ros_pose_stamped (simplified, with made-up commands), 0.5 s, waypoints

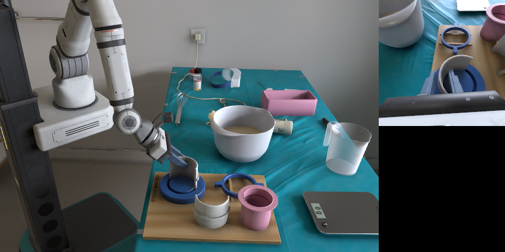R 176 -499 86, 60 -39 -69, -54 -84 1, 28. Base. Camera -373 -1160 701, 57 66 -49, 76 -65 2
pose: {position: {x: 0.1761, y: -0.4990, z: 0.0861}, orientation: {x: 0.884, y: -0.257, z: 0.374, w: 0.114}}
gripper: {position: 0.0275}
base: {forward: 0.0000, left: 0.0000, turn_left: 0.000}

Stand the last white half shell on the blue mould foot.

pose: {position: {x: 0.1694, y: -0.4968, z: 0.1275}, orientation: {x: 0.883, y: -0.260, z: 0.373, w: 0.115}}
gripper: {position: 0.0305}
base: {forward: 0.0001, left: 0.0000, turn_left: 0.000}
